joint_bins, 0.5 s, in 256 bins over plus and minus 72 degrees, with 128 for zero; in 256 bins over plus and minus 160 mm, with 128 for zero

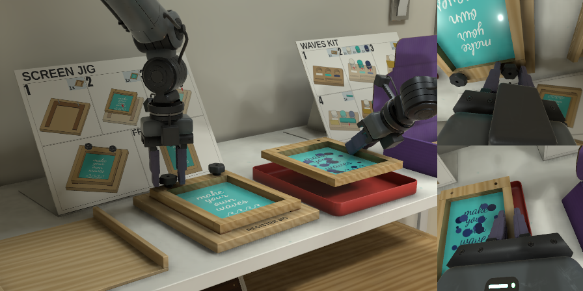R joints 37 57 -99 108 29 -44 -112, 461 -241 78, 76 8 -64, 11 -99 0, 19. L joints 71 25 -106 70 -62 -8 -57, 517 184 57, 0 0 -100, 22 98 0, 40. Torso joints 687. Base. Camera -548 622 450, 85 -44 -27, -46 -89 -1

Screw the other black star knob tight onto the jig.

128 128 128 128 128 128 128 1 116 130 151 125 117 114 229 110 128 128 128 128
